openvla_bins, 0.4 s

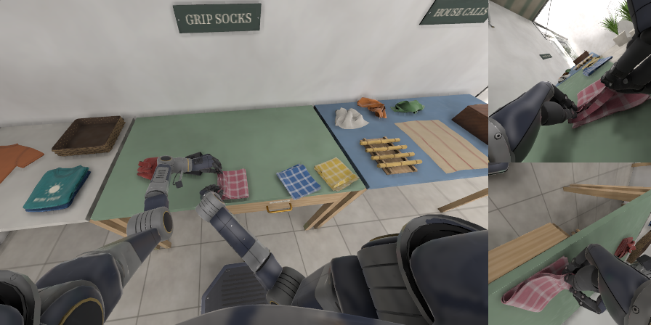R -104 134 721, 37 -28 88, -79 41 46, 0, tips 12 43 124, 22 51 126, 1 50 127, -13 47 122, -28 49 109. L -123 43 799, 55 38 74, -79 53 32, 0, tips 16 -43 126, 24 -54 127, 3 -48 126, -13 -47 122, -28 -49 109. Base. Camera 1492, 0 -61 -79

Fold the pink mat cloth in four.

124 130 129 128 128 128 0 128 128 128 128 128 128 128 128 128 128 128 128 128 128 128 122 128 131 127 125 126 0 128 128 128 128 128 128 128 128 128 128 128 128 128 128 128 128 128 128
